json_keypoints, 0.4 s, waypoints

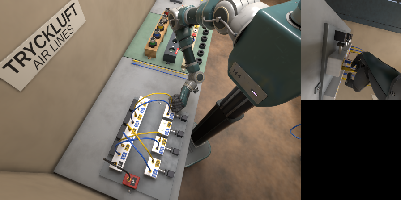R 224 -155 88, 88 -20 -43, 27 96 10, 8, tips 18 30 106, 18 64 108, 7 42 72, -10 40 66, -22 39 58. Base. Camera 476 132 821, -20 -43 -88, -92 40 2
{"arm": {"points": [118.3, -131.7, 140.2, 220.2, -168.9, 87.0, 227.7, -141.8, 89.9], "thumb": [17.6, 29.7, 106.3], "index": [17.7, 63.8, 107.7], "middle": [6.6, 42.0, 72.4], "ring": [-9.8, 40.0, 65.6], "little": [-21.7, 39.3, 57.8]}, "base": [0.0, 0.0, 0.000]}

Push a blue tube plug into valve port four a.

{"arm": {"points": [87.5, -130.4, 159.8, 185.6, -168.2, 100.3, 193.3, -142.6, 102.9], "thumb": [17.6, 31.5, 106.4], "index": [17.8, 63.4, 107.7], "middle": [5.7, 44.0, 74.6], "ring": [-9.9, 40.4, 65.3], "little": [-20.7, 39.3, 59.5]}, "base": [-0.1, 0.0, 0.000]}
